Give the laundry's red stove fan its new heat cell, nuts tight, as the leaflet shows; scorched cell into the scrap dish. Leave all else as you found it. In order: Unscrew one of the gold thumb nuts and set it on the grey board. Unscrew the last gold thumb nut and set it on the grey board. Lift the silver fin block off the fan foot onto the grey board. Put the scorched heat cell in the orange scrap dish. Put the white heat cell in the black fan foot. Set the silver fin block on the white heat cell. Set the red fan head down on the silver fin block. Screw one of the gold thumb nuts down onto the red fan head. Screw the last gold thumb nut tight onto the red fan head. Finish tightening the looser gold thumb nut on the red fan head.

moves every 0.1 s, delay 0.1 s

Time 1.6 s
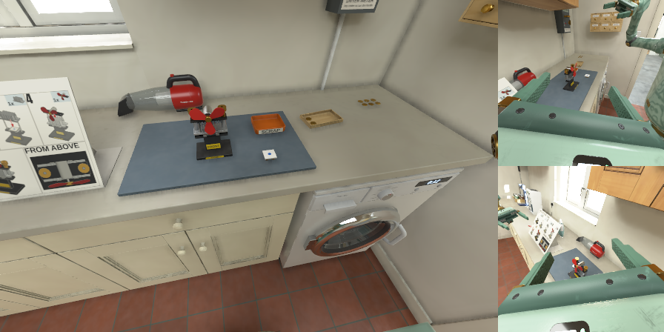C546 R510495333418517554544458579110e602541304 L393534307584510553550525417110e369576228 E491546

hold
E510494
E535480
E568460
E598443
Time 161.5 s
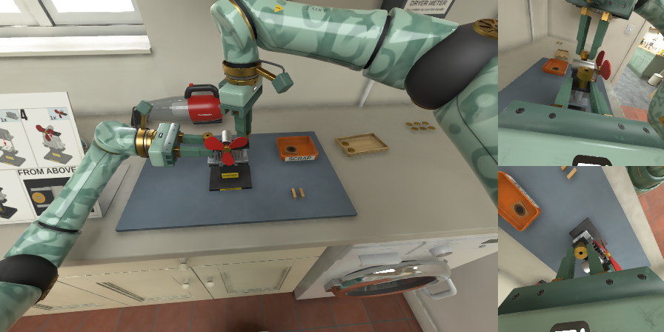C546 R495567343500600500453500412023e559520311 L475574343599514509509500400031e400591272 E495546

R500499499500514500500
hold
hold
R500499499500493500510
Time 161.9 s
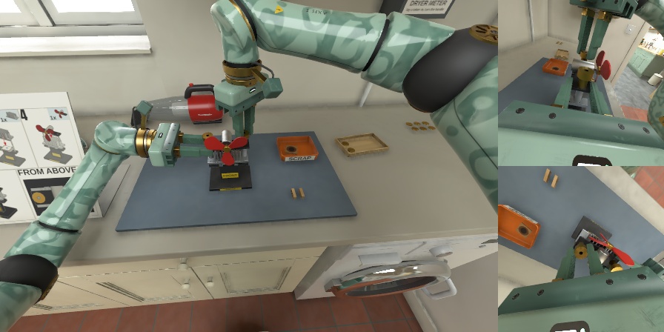C546 R495568343500600500435500424023e560521312 L475574343599514509509500400031e400591272 E495546

R500499499500483500508
R500500499500465500500
R500500499500449500500
R500499500500440500500
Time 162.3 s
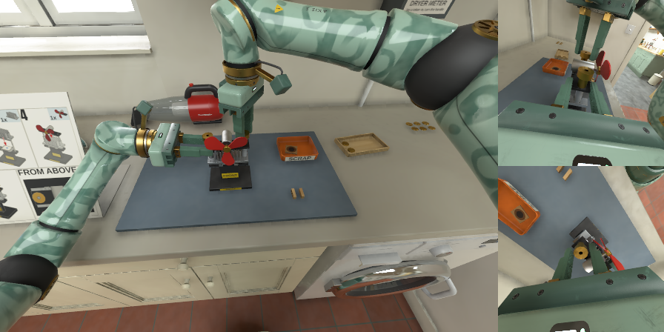C546 R495568343500600500466500406031e560520312 L475574343599514509509500400031e400591272 E495546

R500499500500439500500
R500499499500439500500
R500499499500439500500
R500499499500439500500
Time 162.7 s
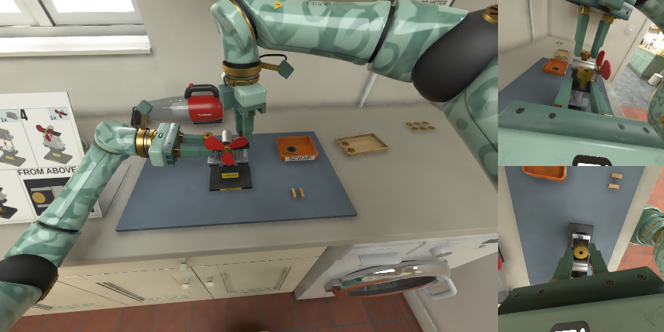C546 R495567343500600500552500415031e559517311 L475574343599514509509500400031e400591272 E495546

R500500499500439500500
R501499499500439499500
R501499499500439499500
R500499500500439500500
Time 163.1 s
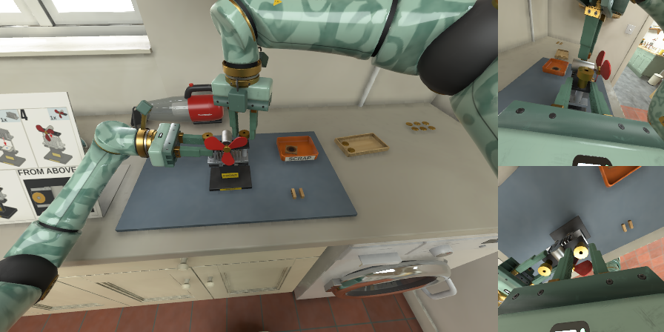C546 R495567343500600500599500486031e559514310 L475574343599514509509500400031e400591272 E495546

R500499499499438500500
R500499499499438500500
R500500499500438500500
R500499500500439500500
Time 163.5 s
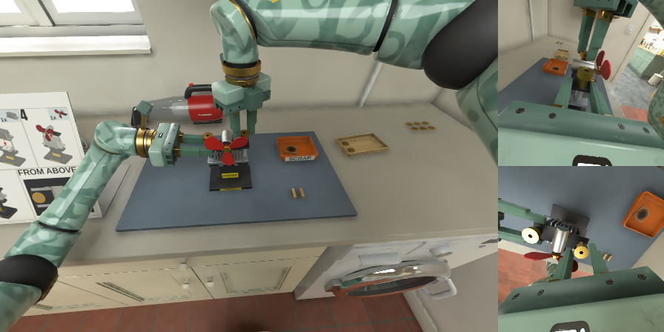C546 R495568343500600500572500569031e559512309 L475574343599514509509500400031e400591272 E495546

R501499500500439500500
R500499500499439500500
R500499499499438500500
R500499499500439500500
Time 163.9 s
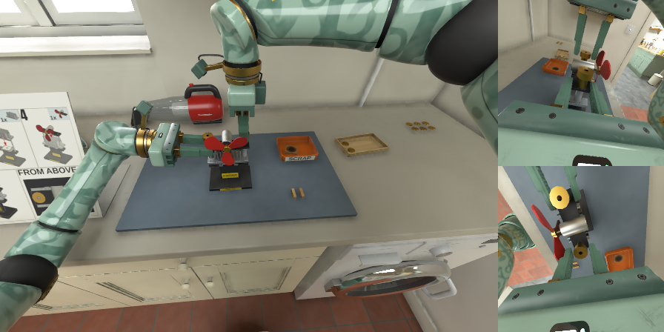C546 R495567344500600500491500600031e558511309 L475574343599514509509500400031e400591272 E495546

R501500499500438500500
R501500499500439500500
R500499499499439500500
R500499499499439499500
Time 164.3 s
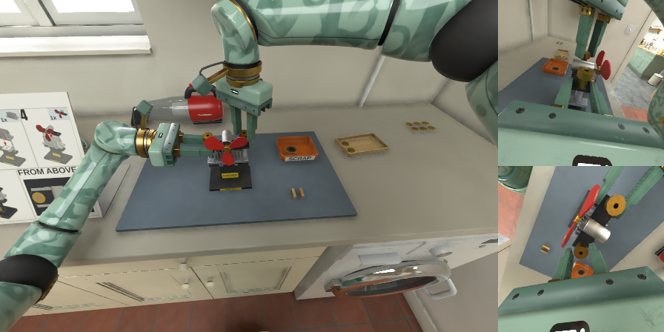C546 R495568343500600500417500555031e558510308 L475574343599514509509500400031e400591272 E495546

R500499499500444500469
R500499499500471500500
R500499499500502500500
R500499499500532500500
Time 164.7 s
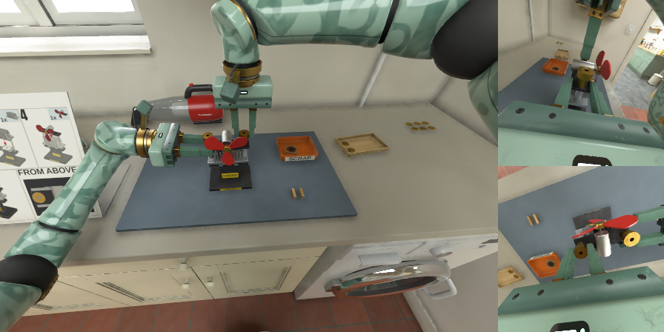C546 R495568343500600500400500499024e558509308 L475574343599514509509500400031e400591272 E495546

R500499499500551500500
R500499499501560500500
R500499499501562500500e502505502
R500499499500561500500
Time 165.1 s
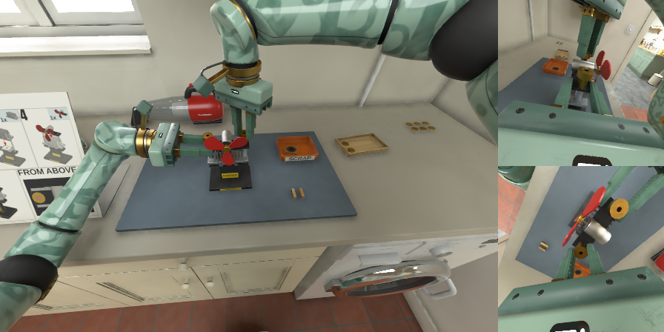C546 R495568343500600500426500567024e558509308 L475574343599514509509500400031e400591272 E495546

R500499499500561501500
R501500499501562500500
R501500499501561500500
R501500499501561500500
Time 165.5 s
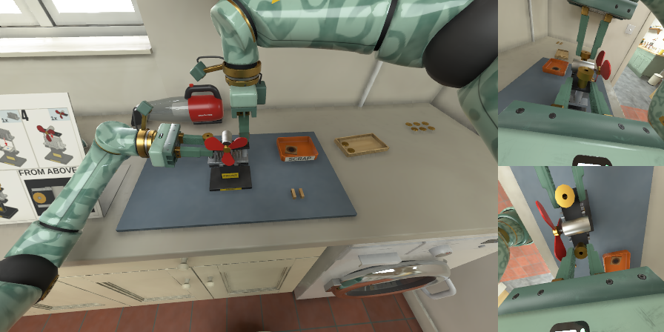C546 R495568344500600500505500600023e558512309 L475575343599514509509500400031e400591272 E495546

R501500499501562500500
R500500499501562500500
R500500499501561500500
R500500499501562500500
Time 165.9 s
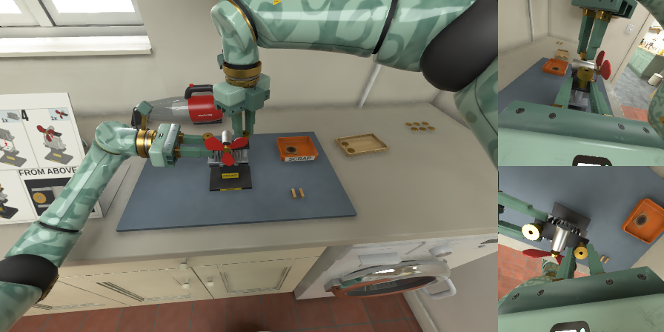C546 R495568344500600500581500558023e559513309 L475575343599514509509500400031e400591272 E495546

R500499499500562500500
R500500499500561500500
R500500499500561500500
R500500499501562500500
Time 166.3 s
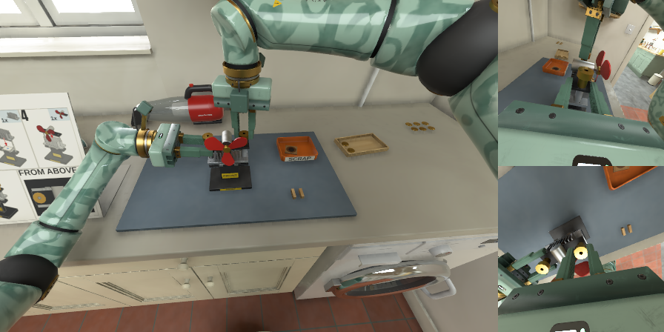C546 R495568344500600500596500473023e559515310 L475575343599514509509500400031e400591272 E495546

R500500499501561500500
R500499499501561500500
R500499499500562500500e500511503
R500499499501562501500
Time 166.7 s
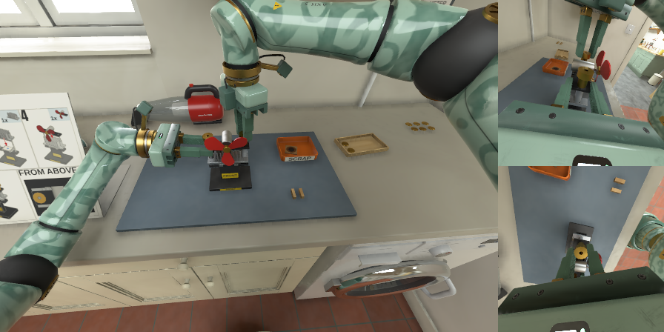C546 R495568344501600500539500408023e559517311 L475575343599514509509500400031e400591272 E495546

R499499499501560501500
R499500499501561500500
R499500499501557500510
R500499499501530500508
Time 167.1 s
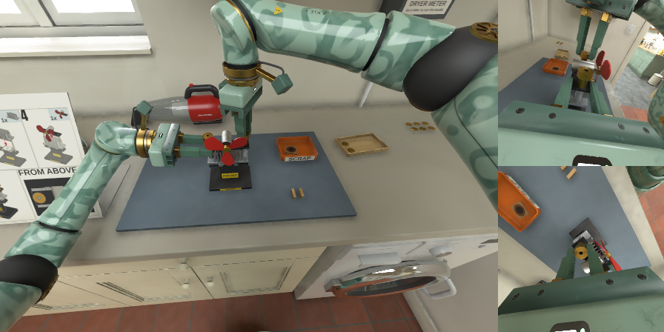C546 R495568344500600500453500412023e559521312 L475575343599514509509500400031e400591272 E495546

R500500499500497500500
R500499500500468500500
R500499500500449500500
R500499499500440500500
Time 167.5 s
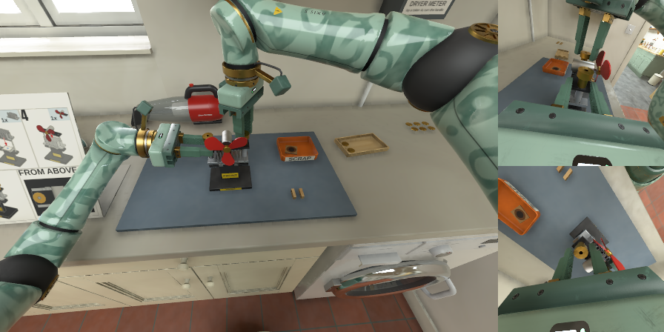C546 R495568344500600500466500406031e559521312 L475575343599514509509500400031e400591272 E495546

R500500499500439500500
R500499499499439500500
R501499499499438500500
R501499499500438500500
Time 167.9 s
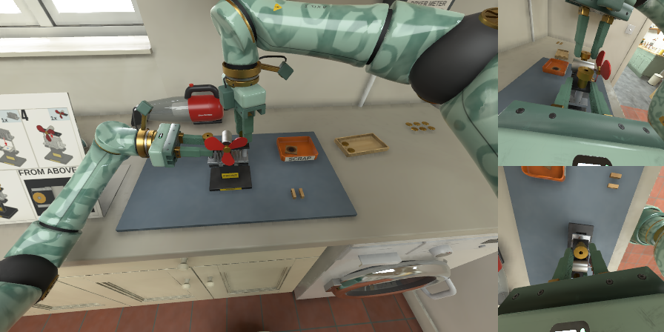C546 R495568344500600500552500415031e559518311 L475575343599514509509500400031e400591272 E495546

R500500499500439500500
R500500499500439500500
R500499500500439500500
R501499500500438500500
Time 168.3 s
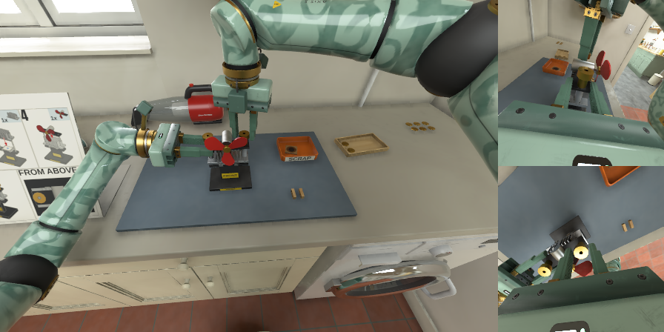C546 R495568343500600500599500487031e559515310 L475575343599514509509500400031e400591272 E495546

R500499499500438500500
R500499499500438500500
R500499499500440500500
R500499499499439500500
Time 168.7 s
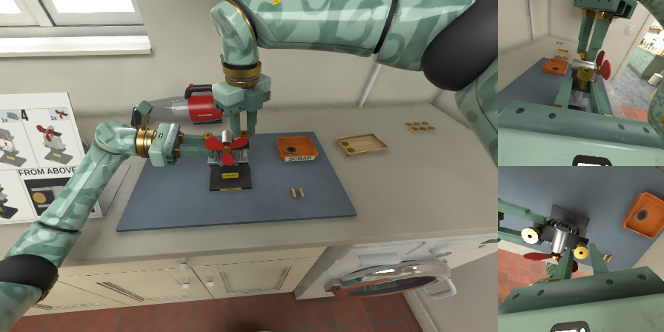C546 R495568344500600500572500570031e559513309 L475575343599514509509500400031e400591272 E495546

R501499500499439500500
R501499500500439500500
R500499499500439500500
R500500499500438500500
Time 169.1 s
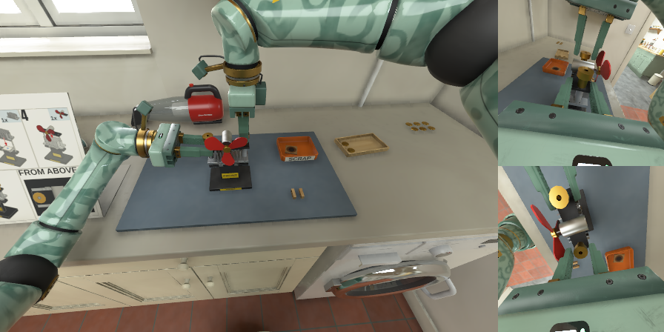C546 R495568344500600500491500600031e559511309 L475575343599514509509500400031e400591272 E495546

R500500499500438500500
R500499499500439500500
R500499499499439499500
R500499500499438499500
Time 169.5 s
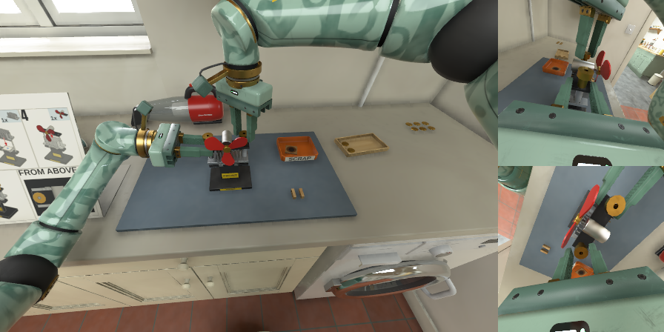C546 R495568343500600500417500555031e558510308 L475575343599514509509500400031e400591272 E495546

R501499500500443500500
R501499499500464500500
R500500499500486500500
hold
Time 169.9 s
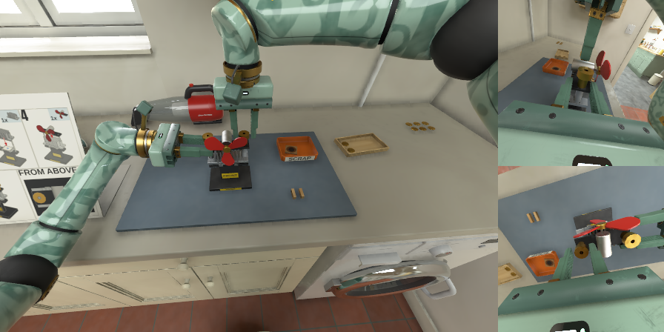C546 R495568344500600500400500492031e558509308 L475575343599514509509500400031e400591272 E495546

hold
R500499499500507500469
R500499499500517500500
R500499499500535500500
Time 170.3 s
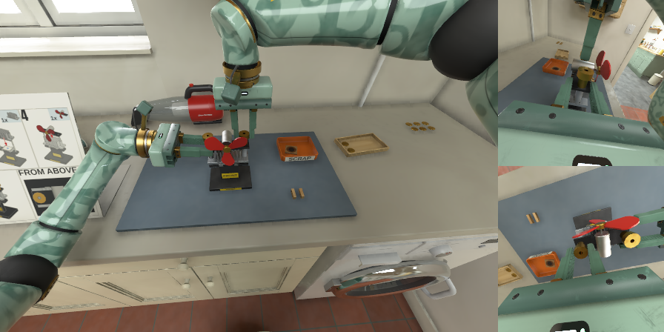C546 R495568344500600500400500499024e558509308 L475575343599514509509500400031e400591272 E495546

R500499499500551500500
R500499499501560500500
R500499499501562500500
R500499499501562500500e501505502
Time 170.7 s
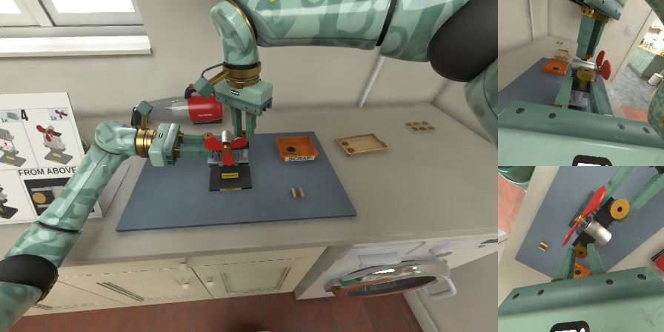C546 R495568344500600500425500566024e558510308 L475575343599514509509500400031e400591272 E495546

R500499499501561501500
R500499499501561501500
R500499499501562501500
R500499499501561500500
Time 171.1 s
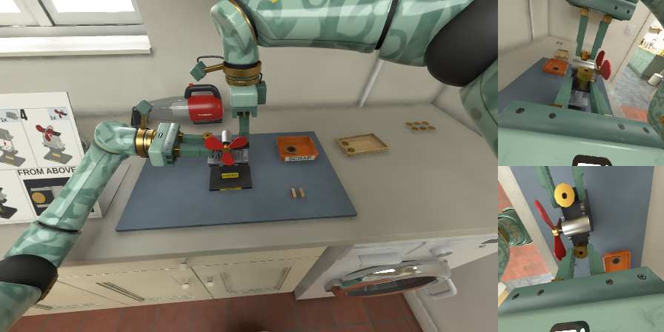C546 R495568343500600500505500600024e558511309 L475574342599514509509500400031e400591272 E495546

R500499499501562500500
R500499499501562500500
R500499499501561500500
R500499499501561500500
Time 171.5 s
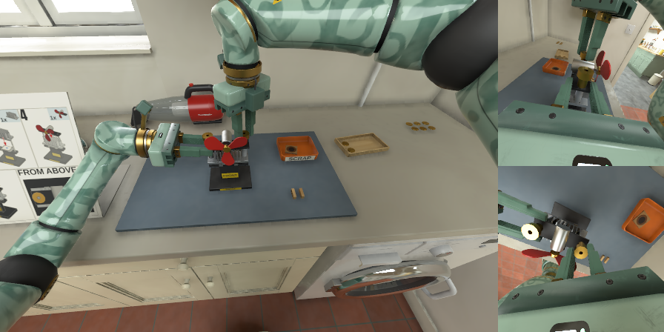C546 R495568343500600500581500558024e559513309 L475574343599514509509500400031e400591272 E495546

R500499499500561500500
R500499499500561500500
R500499499500561500500
R500499499501562500500
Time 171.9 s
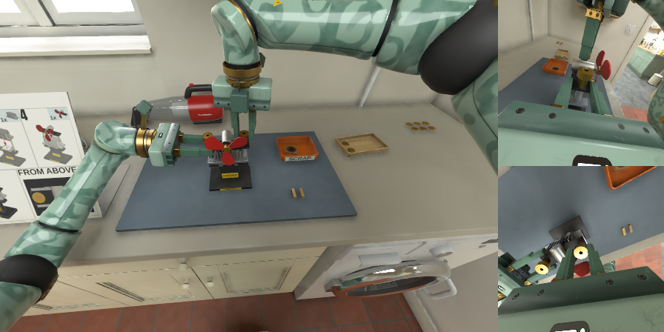C546 R495568343500600500596500474024e559514310 L475574343599514509509500400031e400591272 E495546

R500499499501562500500e500508503 Le500499500
R500499499500561500500
R500499499500561501500
R500499499501562500500
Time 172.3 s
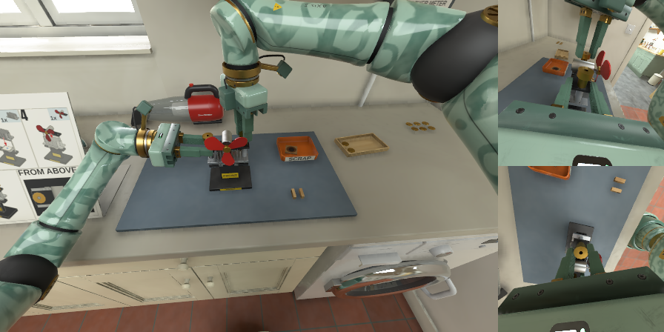C546 R495568343500600500539500408024e559517311 L475574343599514509509500400031e400591272 E495546

R500499499501562500500
R500499499501561500500
R500499499501556501510
R500499499500529500507
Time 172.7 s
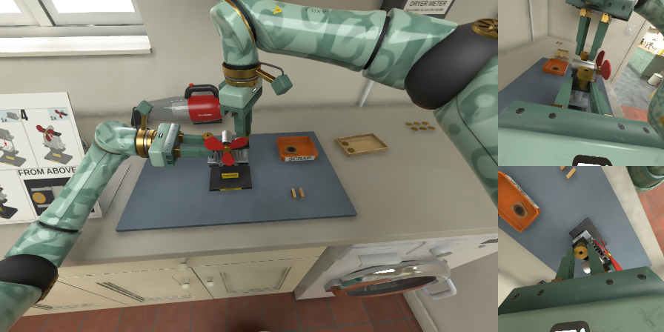C546 R495568344500600500453500412024e559520311 L475574343599514509509500400031e400591272 E495546

R500499499500498500500
R500499499500468500500
R500499499500448500500
R500499499500440500500
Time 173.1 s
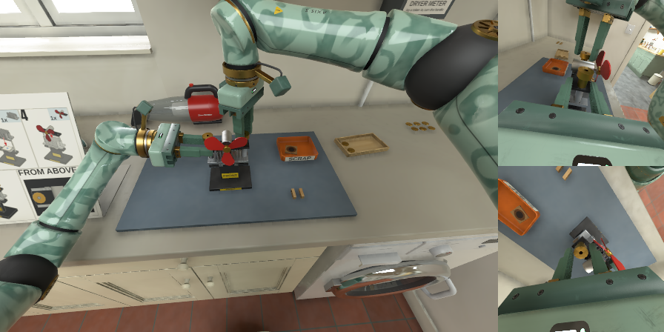C546 R495568344500600500466500406031e559520312 L475574343599514509509500400031e400591272 E495546

R500499499500439500500
R501500499500438500500
R500499500500438500500
R501499500500439499500
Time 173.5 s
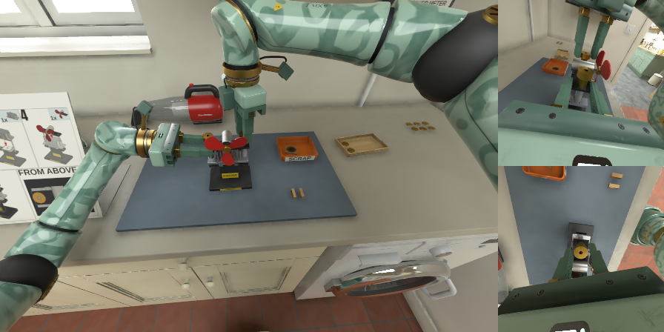C546 R495568343500600500552500414031e560517311 L475574343599514509509500400031e400591272 E495546

R500499499500438499500
R500499499500439500500
R500499499499439500500
R501500499499438500500
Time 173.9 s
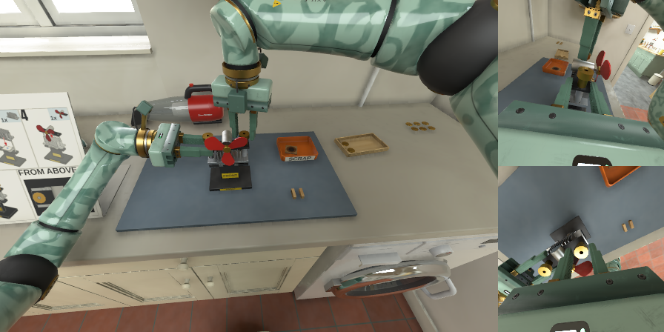C546 R495568344500600500599500487031e559514310 L475574343599514509509500400031e400591272 E495546

R500499499500439500500
R500499500500440500500
R500499500500439500500
R501500499500438500500
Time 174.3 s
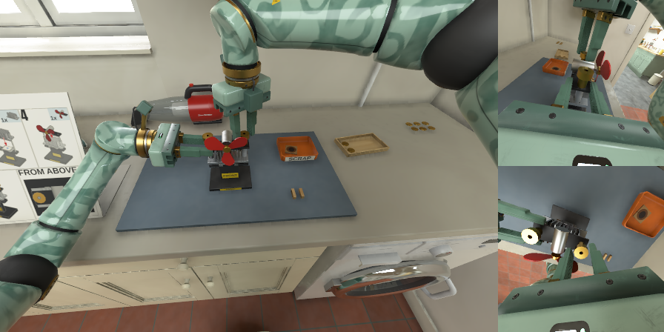C546 R495568344500600500572500569031e559512309 L475574343599514509509500400031e400591272 E495546

R501499499500439500500
R500499499499439500500
R500499499499439500500
R500500499500438500500
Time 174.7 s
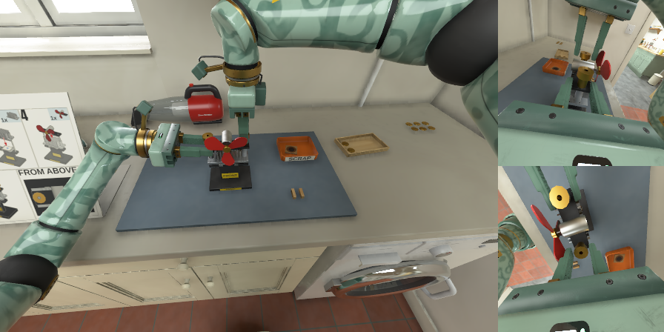C546 R495568343500600500492500600031e558511309 L475574343599514509509500400031e400591272 E495546

R500499500500438500500
R500499500500438500500
R500499499499439500500
R501500499500440499500
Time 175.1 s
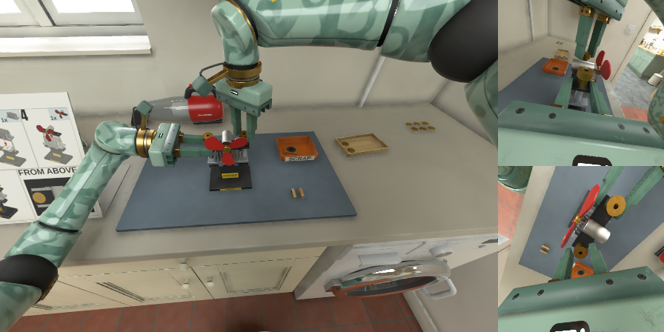C546 R495568344500600500416499555031e558510308 L475574343599514509509500400031e400591272 E495546

R500499499500444499469
R500499499500470500500
R500499499500502500500
R500499499500532500500
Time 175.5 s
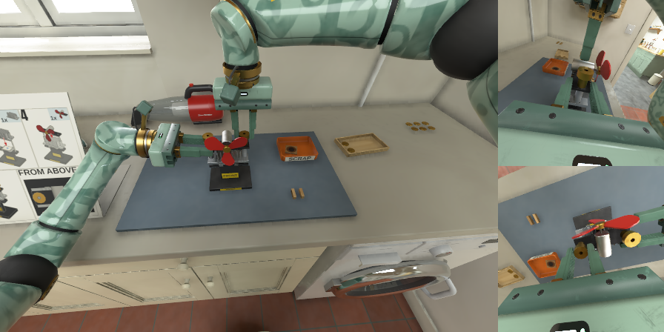C546 R495568344500600500400500499024e558509308 L475574343599514509509500400031e400591272 E495546

R500499499500551500500
R500499499500560500500
R500499499501562500500
R500499499501561500500e503506502
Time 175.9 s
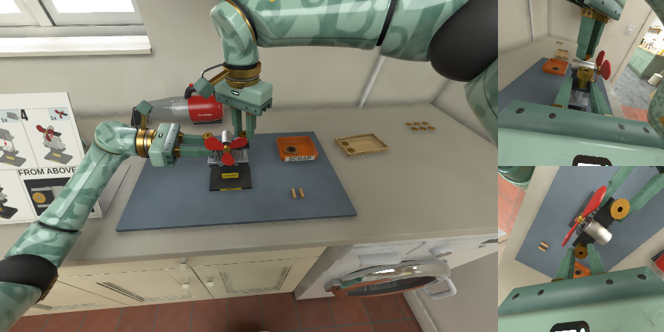C546 R495568344500600500425500567024e558510308 L475574343599514509509500400031e400591272 E495546

R500499499501561500500
R500499499501561501500
R500499499501562501500
R500499499501561501500
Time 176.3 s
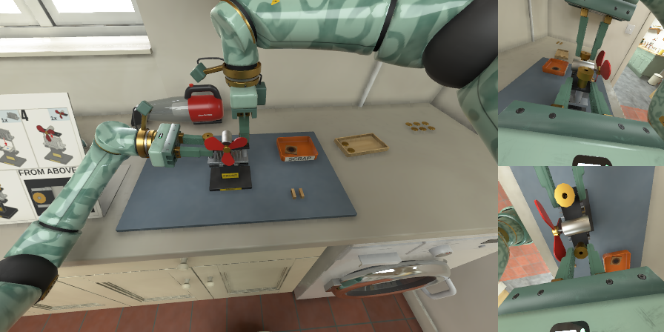C546 R495568344500600500505500600024e558512309 L475575343599514509509500400031e400591272 E495546

R500499500501561500500
R500499500501562500500
R500499499501561500500
R500499499501561500500
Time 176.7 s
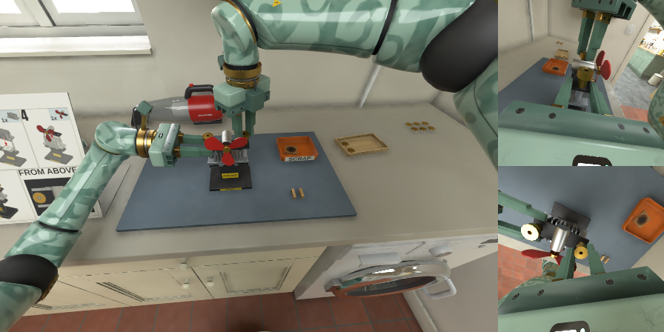C546 R495568344500600500581500558024e559513310 L475575343599514509509500400031e400591272 E495546

R500499499501562500500
R500499499501562500500
R500499499500562500500
R500499499500561500500
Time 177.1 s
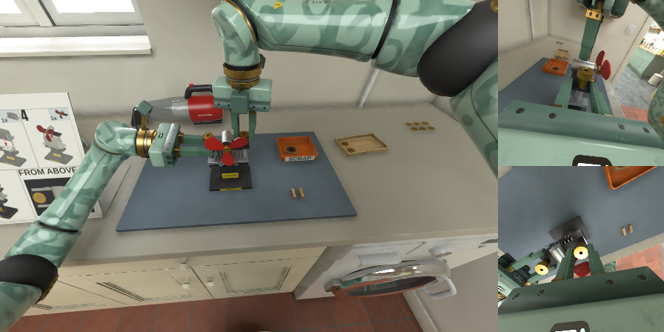C546 R495568344500600500596500473024e559515310 L475575343599514509509500400031e400591272 E495546

R500499499500561500500
R500499499500562500500
R500499499500562500500
R500499499500561500500
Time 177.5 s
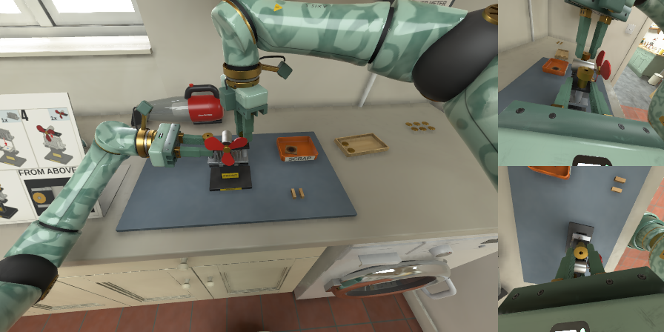C546 R495569344500600500539500408024e559517311 L475575343599514509509500400031e400591272 E495546

R500499499501561500500
R500499499501561500500
R500499499501558500500
R500499499500537500500
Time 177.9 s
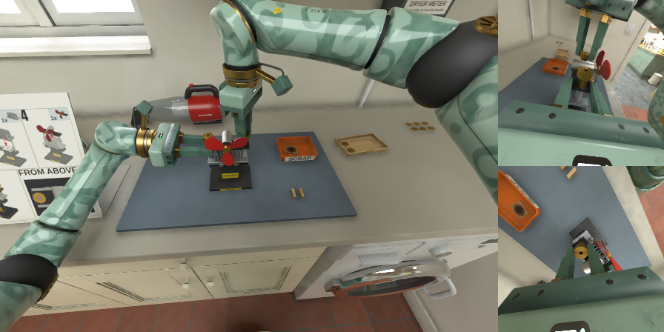C546 R495569344500600500453500412024e559519311 L475575343599515509509500400031e400591272 E495546

hold
hold
hold
R500499499500496500510
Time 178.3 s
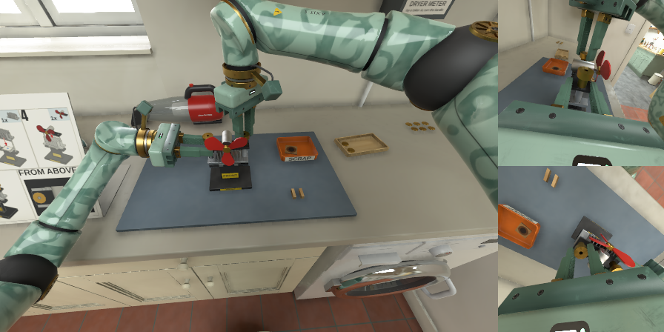C546 R495569344500600500435500424024e559520312 L475575343599515509509500400031e400591272 E495546

R500499499500488500507
R500499499500470500500
R500500499500454500500
R500499499500445500500
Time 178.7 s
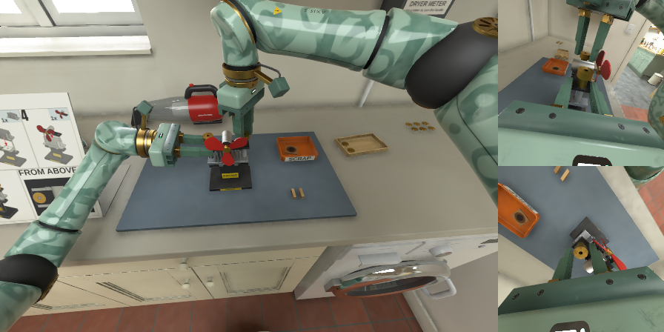C546 R495569344500600500461500408031e559520311 L475575343599515509509500400031e400591273 E495546

R500499500500443500500
R500499499499443500500
R500499499499443500500
R500499499500443500500
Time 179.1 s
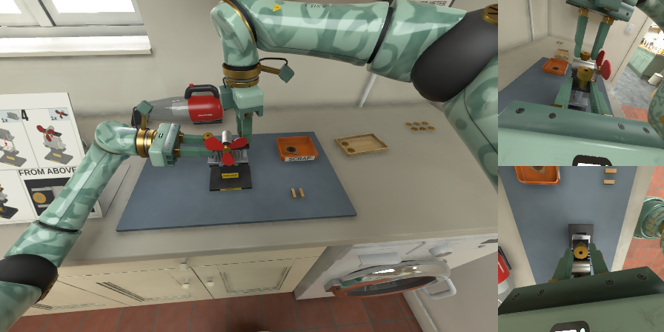C546 R495568343500600500540500409031e559517311 L475575343599515509509500400031e400591273 E495546

R501500500500443500500
R501499500500444500500
R500499499500443500500
R500499499500443500500
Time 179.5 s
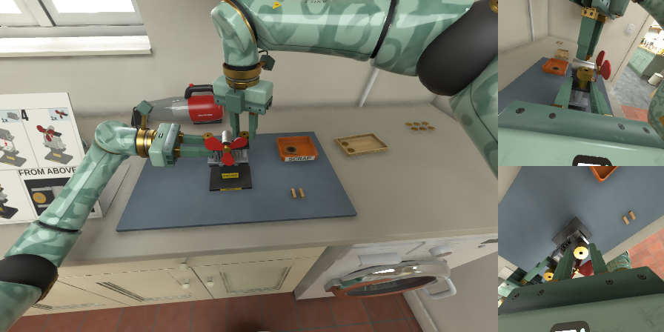C546 R495568344500600500595500469031e559515310 L475575343599515509509500400031e400591272 E495546

R500499499500443500500
R500499500500444500500
R500500499499443500500
R501500500499443500500
